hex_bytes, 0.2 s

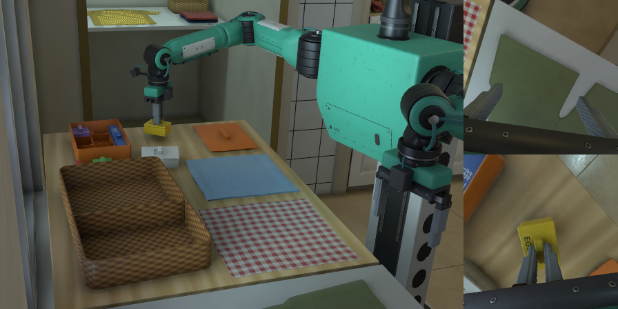R -211 666 1798, -1 100 0, 32 0 95, 11. L 322 501 887, 0 100 0, 56 0 -83, 110. Base. Camera 1490, 2 40 92, 100 -4 0

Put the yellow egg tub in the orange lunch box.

82D7C96578027FF81CFFF8048007FE800800800000800800800
